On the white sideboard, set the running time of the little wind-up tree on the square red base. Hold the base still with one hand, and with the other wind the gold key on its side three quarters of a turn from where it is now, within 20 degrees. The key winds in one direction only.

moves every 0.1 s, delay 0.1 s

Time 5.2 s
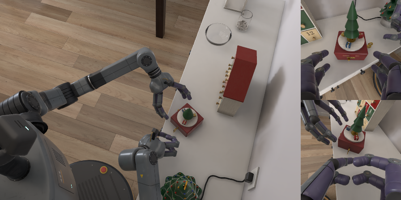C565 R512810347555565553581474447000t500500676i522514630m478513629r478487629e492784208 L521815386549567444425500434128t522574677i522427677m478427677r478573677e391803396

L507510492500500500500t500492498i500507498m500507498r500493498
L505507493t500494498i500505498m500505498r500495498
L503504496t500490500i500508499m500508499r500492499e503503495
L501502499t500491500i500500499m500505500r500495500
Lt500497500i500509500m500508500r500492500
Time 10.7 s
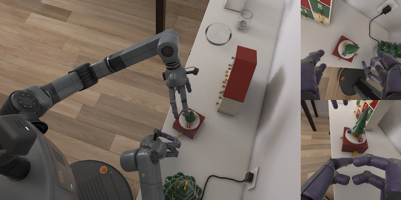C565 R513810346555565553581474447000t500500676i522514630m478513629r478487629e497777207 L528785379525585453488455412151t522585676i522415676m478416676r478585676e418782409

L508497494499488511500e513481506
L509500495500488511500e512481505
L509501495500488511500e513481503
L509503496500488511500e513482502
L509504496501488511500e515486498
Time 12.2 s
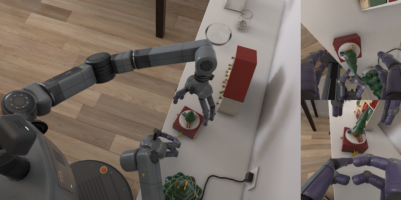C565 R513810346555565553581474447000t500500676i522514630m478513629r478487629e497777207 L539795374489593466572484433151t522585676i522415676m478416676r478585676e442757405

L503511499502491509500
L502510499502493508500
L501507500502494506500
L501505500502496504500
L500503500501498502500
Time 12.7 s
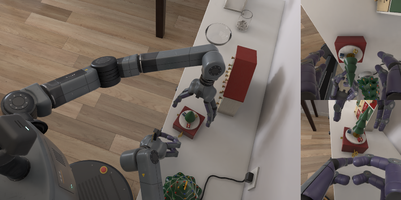C565 R513810346555565553581474447000t500500676i522514630m478513629r478487629e497777207 L540801374479592467583499444151t522585676i522415676m478416676r478585676e448755399

hold
hold
L500508501t500498500i500501500m500502500r500498500
L500517501t500490500i500509500m500510500r500490500
L499522500t500488500i500511500m500512500r500488500
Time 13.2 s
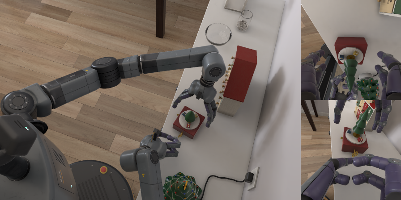C565 R513810346555565553581474447000t500500676i522514630m478513629r478487629e497777207 L540804374479592467584500445148t522583676i522416676m478417676r478583676e449755398

L499523500t500490500i500511500m500510500r500490500
L500521501500499500500t500495500i500503499m500504500
L500518500t500496500i500506500m500506500r500494500
L500514499t500495500i500511500m500511500r500488500
L500510500t500493500i500512500m500511500r500488500
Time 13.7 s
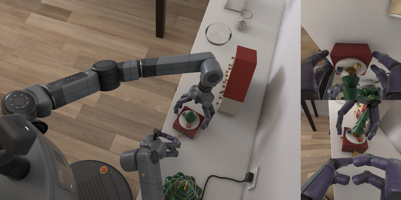C565 R513810346555565553581474447000t500500676i522514630m478513629r478487629e497777207 L540815374478592467584500446121t522570676i522429676m478431676r478569676e448759397

L500505500t500492500i500511500m500510500r500495500
L499502500t500493500i500499500m500499500r500501500
Lt500501500i500501500m500501500r500498500
Lt500494501i500517500m500518500r500480500
Lt500481500i500536497m500536497r500463497
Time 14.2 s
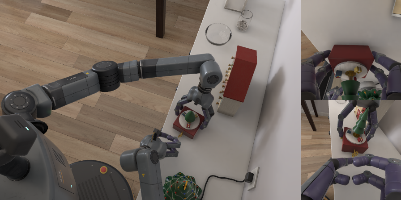C565 R513810346555565553581474447000t500500676i522514630m478513629r478487629e497777207 L540817374479592467584500446108t522564676i522437676m478437676r478564676e448760397

Lt500471499i500547493m500547493r500452493
Li500545493m500545493r500452493
L501500500500502500500
L500500501500503500500r500452493
L500500502500505500500
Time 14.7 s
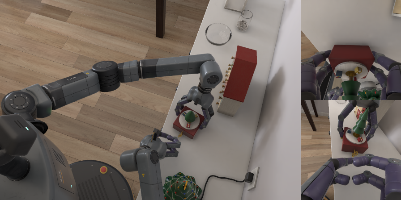C565 R513810346555565553581474447000t500500676i522514630m478513629r478487629e497777207 L540817374478592467583500444103t522563676i522440676m478440676r478563676e448760396

L500500503500506500500
L500500503500507500500
L500500503500509500500
L499500503500509500500
L499500503500508500500
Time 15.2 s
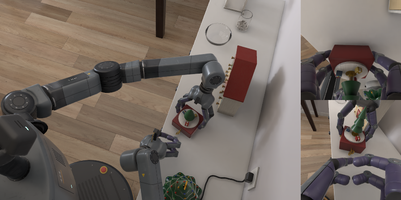C565 R513810346555565553581474447000t500500676i522514630m478513629r478487629e497777207 L540817376474592470575500434103t522563676i522440676m478440676r478563676e450757394

L500500503500507500500
L500500503500506500500
L500500502500505500500
L500500501500504500500
hold
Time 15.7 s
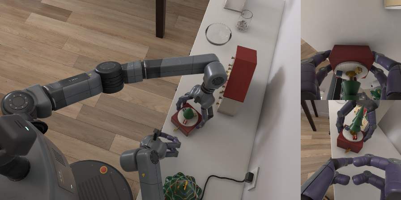C565 R513810346555565553581474447000t500500676i522514630m478513629r478487629e497777207 L539817377471592473567500426103t522563676i522440676m478440676r478563676e452755393

hold
R503502506
R507504513
R508505520
R507505523
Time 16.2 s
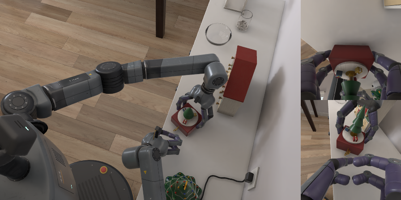C565 R515811350555565553581474447000t500500676i522514630m478513629r478487629e497778210 L539817377471592474567500426103t522563676i522440676m478440676r478563676e453755392

R504504521
R500503517
R501504512500500500500
R503506507
R503506504
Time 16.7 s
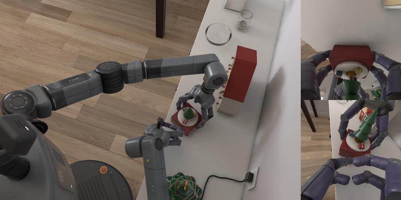C565 R517814360555565552581474447000t500500676i522514630m478513629r478487629e499782220 L539817377471592474567500426103t522563676i522440676m478440676r478563676e452755392

R504504500
R504502498
R504502496
R504501495
R503501495
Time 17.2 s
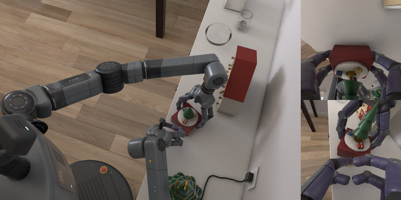C565 R519816359555565553581474447000t500499676i522514630m478513629r478487629e499782219 L539817377471592474567500426103t522563676i522440676m478440676r478563676e452755392

R504502495
R505503495t500503499
Rt500504498
Rt499505498
Rt499506497 L499500500
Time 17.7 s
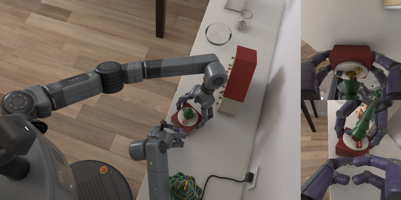C565 R520816358555565553581474448000t501498677i522514630m478513629r478487629e498781217 L539817377471592474567500426103t522563676i522440676m478440676r478563676e453755392

Rt499504498
Rt499502499
hold
R500500499t499499500
R502502498
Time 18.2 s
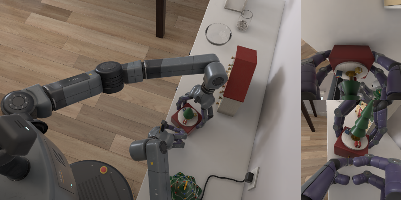C565 R521816357555565553581474447000t500503675i522514630m478513629r478487629e498781217 L539817377471592474567500426103t522563676i522440676m478440676r478563676e452755392

R503504496t499497501
R503506496t500501500
R502506497t500502500
R502506498t500501500
R501505499t500497501
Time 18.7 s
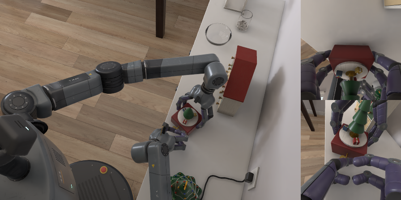C565 R522819356555565553581474447000t500505674i522514630m478513629r478487629e498781215 L539817377471592474567500426103t522563676i522440676m478440676r478563676e452755392

R500503500
Rt500495502
R500497500t500494502 L500500500
R500493499
R497491496t500495502
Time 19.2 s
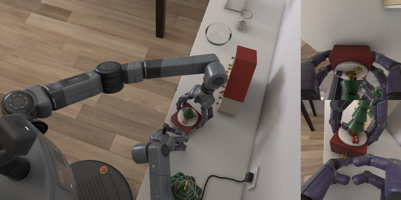C565 R523819355555565553581474447000t500500676i522514630m478513629r478487629e498781214 L539817377471592474567500425103t522563676i522440676m478440676r478562676e452755392

R495491492t501500500
R493494489t500502499
R492498488
R492499490
R494499493
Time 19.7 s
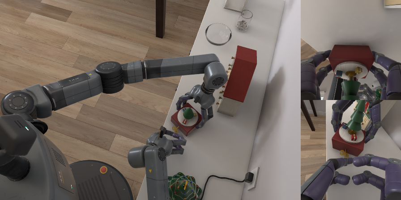C565 R519816350555565553581474447000t500499676i522514630m478513629r478487629e497779210 L539817377471592474567500425103t522563676i522440676m478440676r478562676e452755392

R497500496
hold
hold
hold
R496503505
R491506510
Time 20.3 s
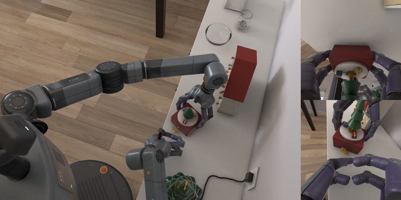C565 R518816349555565553581474447000t500500676i522514630m478513629r478487629e497778208 L539817377471592474567500425103t522563676i522440676m478440676r478562676e452755392

R487509515e504506517
R485511518e516491523
R492511518e520482524
R500511517e516485521
R505508513e509492515
